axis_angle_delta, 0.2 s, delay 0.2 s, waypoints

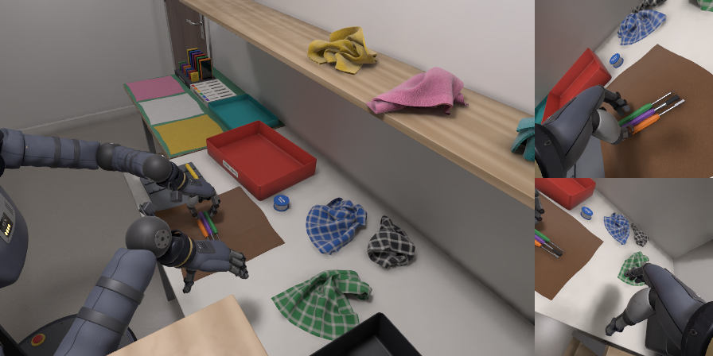R 520 -301 952, 0 0 -100, 100 8 0, 96, tips 15 -12 123, 21 106 124, 4 106 125, -13 107 122, -28 104 102. L 579 1 850, -1 0 -100, -100 -5 1, 26, tips 15 -26 124, 24 -67 126, 7 -67 125, -10 -40 66, -21 -39 59. Base. Camera 429 -760 1588, 33 71 -62, 91 -42 1

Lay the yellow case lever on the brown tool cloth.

right position: 0.0 0.0 0.0
left position: 0.5 5.5 3.0; gripper: 2.6; thumb: -0.1 0.0 0.0; index: 0.0 0.0 0.0; middle: 0.0 0.0 0.0; ring: 0.0 0.0 -0.1; little: -0.1 0.0 -0.1
